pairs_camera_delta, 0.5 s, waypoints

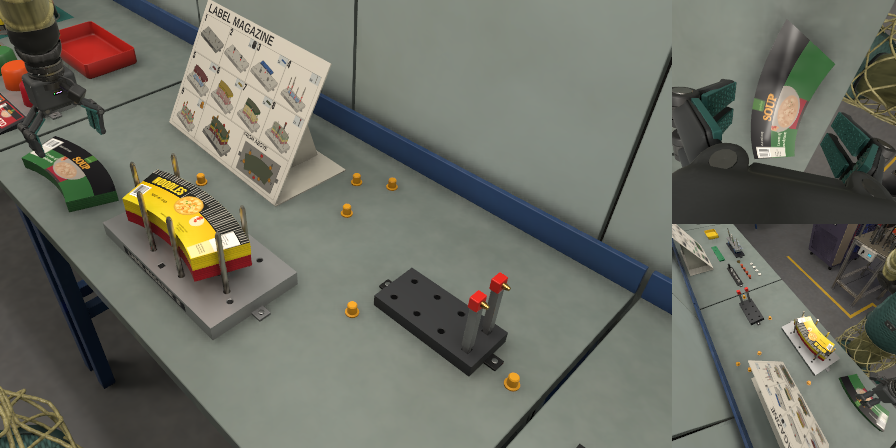R -535 -167 1224, -1 76 65, -74 43 -52, 112. Base. Camera 784, 1 -76 -65

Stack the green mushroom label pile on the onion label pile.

position x=-18 y=+57 z=+78 rotation rx=+0.0 ry=-0.4 rz=-0.3 | base forward=+0 left=+0 turn_left=+0.0
